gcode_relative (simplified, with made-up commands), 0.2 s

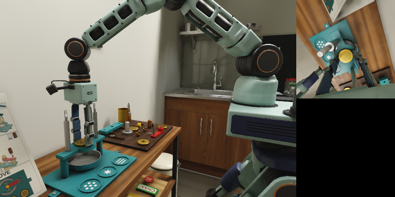R 523 325 110, 0 0 -100, 99 -15 0, 50. Base. Camera 78 727 339, 45 -88 -17, -89 -46 1

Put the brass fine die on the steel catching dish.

G91 G1 X0.1 Y0.0 Z-0.5 A0.0 B0.0 C0.0 S65.0
